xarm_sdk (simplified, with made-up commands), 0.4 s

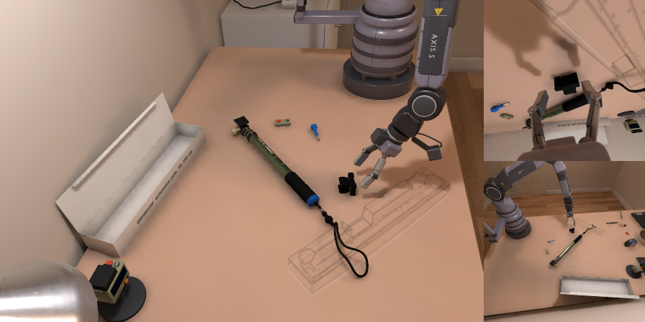R 449 -36 799, 8 -47 -88, 98 21 -2, 56. Camera 1085 -83 1406, -70 -24 -67, -24 97 -10
arm.set_servo_cartesian([448.9, -36.1, 799.2, -178.6, 28.7, 102.7])
arm.set_gripper_position(513)

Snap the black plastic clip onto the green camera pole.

arm.set_servo_cartesian([449.1, -32.8, 796.1, -179.5, 34.3, 102.6])
